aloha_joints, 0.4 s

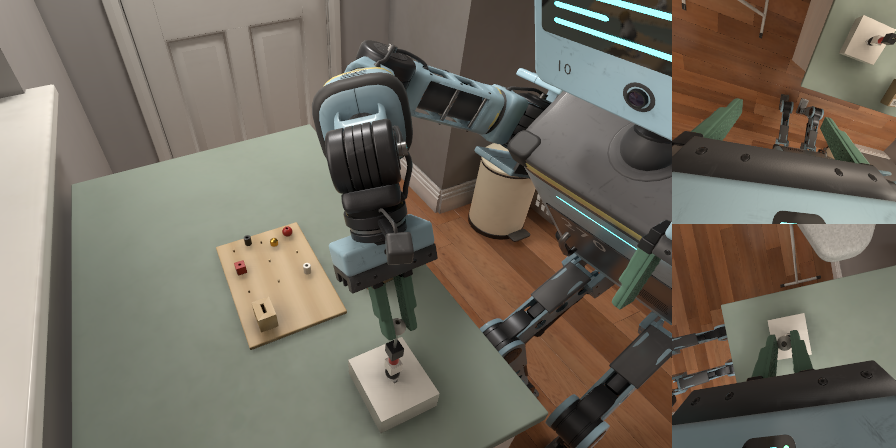R joints 153 19 -96 78 -55 75 -28, 573 2 165, 2 42 -91, 100 -6 -1, 19. L joints 166 42 -82 100 127 -115 69, 420 206 278, 0 0 -100, 0 -100 0, 110. Torso joints 232. Base. Camera 778 251 617, -34 -66 -67, -88 48 -3
[2.894, 0.727, -1.433, 1.748, 2.223, -2.010, 1.210, 1.00, 2.665, 0.332, -1.679, 1.360, -0.960, 1.311, -0.497, 0.17, 0.232, 0.000, 0.000, 0.000]

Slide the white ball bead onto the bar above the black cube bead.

[2.894, 0.727, -1.433, 1.749, 2.223, -2.010, 1.210, 1.00, 2.625, 0.346, -1.700, 1.411, -1.001, 1.262, -0.484, 0.00, 0.232, 0.000, 0.000, 0.000]
